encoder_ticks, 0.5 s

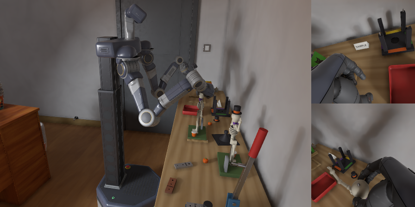R joints 39 45 -34 95 76 -89 20, 496 -112 271, -25 68 -68, 94 35 1, 32, tips 15 22 124, 23 69 126, 6 68 125, -10 42 56, -22 42 51. L joints 35 25 -2 117 14 -109 4, 425 358 177, 1 -19 -98, -91 -42 7, 18, tips 14 -24 124, 15 -70 126, 6 -43 74, -10 -40 66, -21 -39 60. Torso joints 600. Base. Camera 434 -1328 648, -16 92 -35, 98 18 1
2493,2557,1657,3132,2910,1031,2280,32,15,22,124,23,69,126,6,68,125,-10,42,56,-22,42,51,2447,2328,2024,3378,2207,810,2092,18,14,-24,124,15,-70,126,6,-43,74,-10,-40,66,-21,-39,60,600,0,0,2048

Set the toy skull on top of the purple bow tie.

2494,2550,1655,3130,2906,1034,2273,17,17,31,123,23,64,124,6,65,124,-10,42,56,-22,42,51,2429,2323,2010,3377,2202,822,2096,22,15,-20,124,15,-74,126,6,-43,74,-10,-40,66,-21,-39,60,600,0,0,2048
